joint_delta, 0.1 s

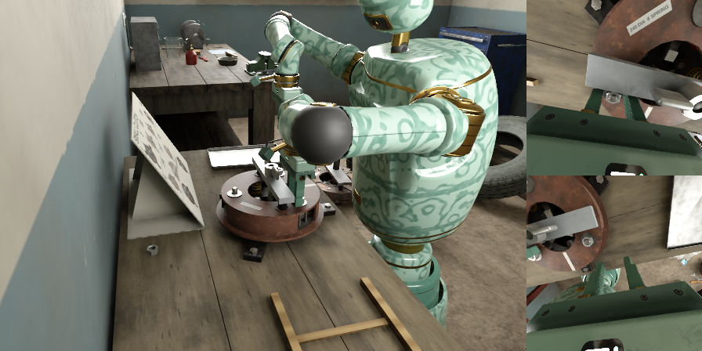R joints 129 43 -101 137 -101 97 -128, 346 -145 208, 1 0 -100, 15 -99 0, 34. L joints 111 30 -104 131 118 -94 139, 352 90 111, -1 1 -100, 18 -98 -1, 34. Torso joints 244. Base. Camera 530 916 582, -11 -89 -44, -99 11 2

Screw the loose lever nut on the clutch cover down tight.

R501500501501501501501500 L510497493547488509544500 B500500500
